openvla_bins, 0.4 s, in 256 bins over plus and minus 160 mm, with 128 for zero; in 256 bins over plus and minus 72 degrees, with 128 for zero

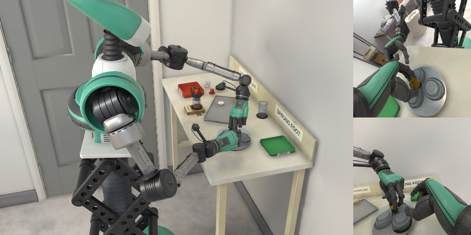R 244 77 1680, 38 -3 93, 84 -40 -36, 21, tips 16 22 124, 15 72 126, 7 44 74, -10 40 66, -21 39 59. L 261 53 1762, 3 86 51, 35 -48 80, 24, tips 15 -27 124, 24 -66 126, 6 -66 125, -10 -43 56, -22 -42 51. Base. Camera 1020, -3 -86 -51

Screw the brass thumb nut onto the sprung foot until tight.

128 128 128 128 128 128 56 128 128 128 128 128 128 128 128 128 128 128 128 128 128 128 128 128 128 131 190 164 27 128 133 130 128 126 129 128 126 129 128 128 128 128 128 128 128 128 128
